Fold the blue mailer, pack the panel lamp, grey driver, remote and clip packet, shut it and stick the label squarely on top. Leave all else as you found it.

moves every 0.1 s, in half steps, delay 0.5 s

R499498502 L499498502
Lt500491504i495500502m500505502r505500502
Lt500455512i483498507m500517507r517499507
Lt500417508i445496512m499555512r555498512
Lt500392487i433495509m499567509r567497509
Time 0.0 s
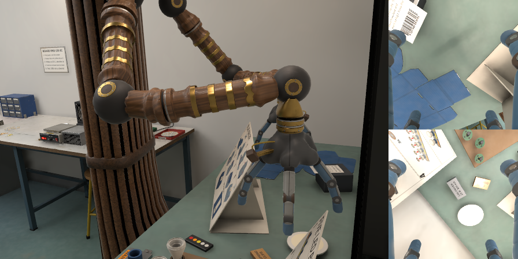C516 R551599431500600500526500596195t500390679i609500679m500609679r391500679e449536454 L587615577500600500474500404195t500610679i610500679m500390679r390500679e546550673

Lt500408472i437497502m499563502r563497502
Lt500446474i465498498m500536498r536498498
Lt500480487i493499500m500507500r507499500
Lt500494495i500500499m500499500r499500500
Lt500505504i494502491m500505491r504501490
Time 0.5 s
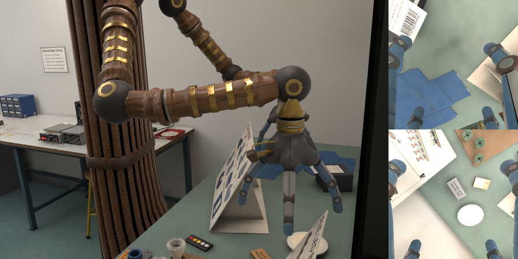C516 R551599431500600500526500596195t500390679i609500679m500609679r391500679e450536454 L587615577500600500474500404138t500566691i591498686m500409686r409499686e546550673

Lt500511508i492504468m501508468r508503469
Lt500516511i498505451m501504449r500503449
Lt500524514i507503455m501495453r493502455
Lt500527516i511502474m501502467r490501474
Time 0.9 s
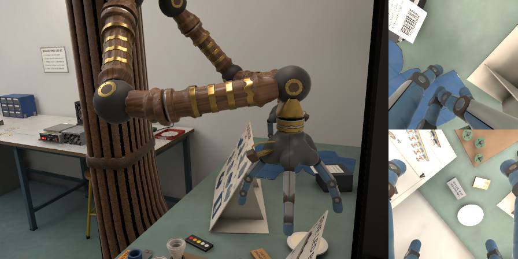C516 R551599431500600500526500596195t500390679i609500679m500609679r391500679e450536454 L587615577500600500474500404000t500476664i534495690m499466690r466496690e546550673

Lt500513507m500497485r495501491
Lt500503501i504500497m500497496r497501497
Lt500501501m500499496
R494476508t500506500i494500500m500494500r506500500 Lr499500499
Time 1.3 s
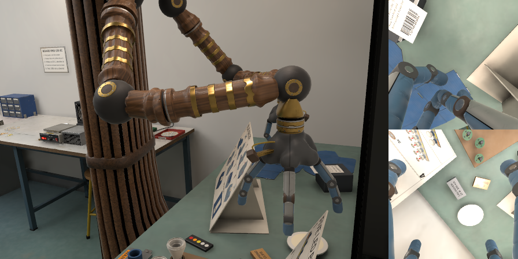C516 R551599431500600500526500596195t500390679i609500679m500609679r391500679e450536454 L587615577500600500474500404000t500473662i523498660m499464670r476499660e546550673

R488442516t500512500i489500500m500489500r511500500
R485424527t500511500i489500500m500489500r511500500
R484424538t500509500i489500500m500489500r511500500e490466474
R486432550t500506500i489500500m500489500r511500500e487446458
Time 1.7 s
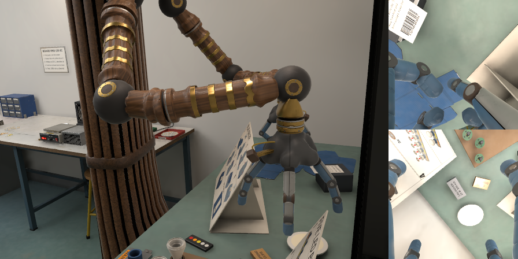C516 R551599431500600500526500596195t500390679i609500679m500609679r391500679e450536454 L587615577500600500474500404015t500500678i534500633m500465634r467500633e546550673

R489440560t500505500i489500500m500489500r511500500e492438454
R494452571t500505500i489500500m500489500r511500500e500440458
R496460576t500507500i489500500m500489500r511500500e507438462
R498474561t500508500i489500500m500489500r511500500e509454474
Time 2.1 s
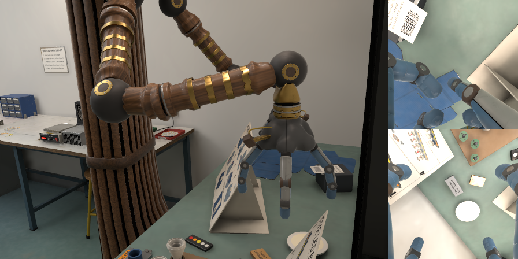C516 R550589434500600500526500596178t500401679i599500679m500599679r401500679e448535453 L587615577500600500474500404015t500500679i534500632m500465632r466500632e546550673

R499488530t500508500i489500500m500489500r511500500e509478487
Rt500508500i489500500m500489500r511500500
R498498501t500509500i489500500m500489500r511500500
Rt500509500i488500500m500488500r512500500
